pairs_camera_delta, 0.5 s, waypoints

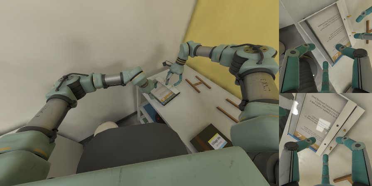R 228 -81 694, -20 73 65, 75 -31 59, 62, tips 0 -38 146, 34 20 147, -34 20 147. L 82 -12 641, 40 28 87, 66 -75 -7, 63, tips 0 39 147, 35 -19 147, -34 -20 147. Base. Head -8 51. Camera 1339, 0 -63 -78

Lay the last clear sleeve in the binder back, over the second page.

R: position x=+0 y=+3 z=+1 rotation rx=-1.6 ry=-1.6 rz=+1.2 grip=+2 thumb thumb_x=+0 thumb_y=-1 thumb_z=+0 index index_x=+0 index_y=+0 index_z=+0 middle middle_x=-1 middle_y=+1 middle_z=+0 | L: position x=-1 y=+4 z=+5 rotation rx=-0.6 ry=-0.7 rz=+0.5 grip=+1 thumb thumb_x=+0 thumb_y=+0 thumb_z=+0 index index_x=-1 index_y=+0 index_z=+0 middle middle_x=+0 middle_y=+0 middle_z=+0 | base forward=+0 left=+0 turn_left=+0.0
